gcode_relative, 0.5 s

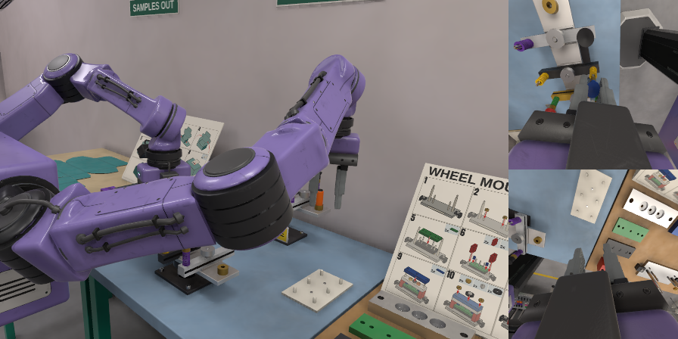R 508 -393 232, 0 1 -100, 55 -84 0, 34. L 336 -129 147, 0 0 -100, -96 29 0, 20. Base. Camera -80 -779 477, 69 67 -27, 70 -71 4

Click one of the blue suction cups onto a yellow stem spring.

T2 G91 G1 X-1.1 Y-1.0 Z-11.3 A0.0 B0.0 C0.0 S0.0
